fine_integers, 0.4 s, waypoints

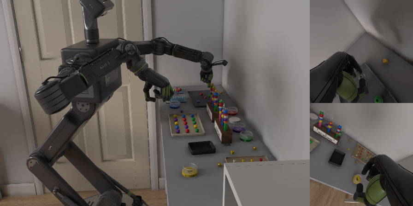R 390 -285 239, 0 1 -100, 99 16 0, 13, tips 17 27 106, 18 67 107, 7 44 74, -10 40 66, -21 39 60. L 495 550 47, 1 0 -100, 8 -100 0, 5, tips 18 -32 106, 18 -60 108, 7 -43 71, -10 -40 64, -22 -40 58. Base. Camera 673 -1431 660, -24 91 -34, 97 24 -4
39018,-28464,23884,-20375,-23882,-118,1294,1722,2721,10645,1753,6661,10749,658,4369,7405,-957,3997,6591,-2144,3853,5986,49544,55011,4671,31360,1279,91,494,1782,-3199,10611,1819,-6043,10779,651,-4343,7149,-1021,-4047,6357,-2173,-3960,5774,0,0,0

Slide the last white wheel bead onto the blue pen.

39059,-28500,23859,-20375,-23879,-139,1310,1715,2657,10645,1754,6662,10744,659,4379,7360,-963,4062,6544,-2127,3855,5993,52309,41774,13667,31102,-4522,-96,360,1776,-3261,10558,1838,-5895,10721,643,-4338,7203,-1041,-4077,6393,-2151,-3955,5768,-6,-22,1
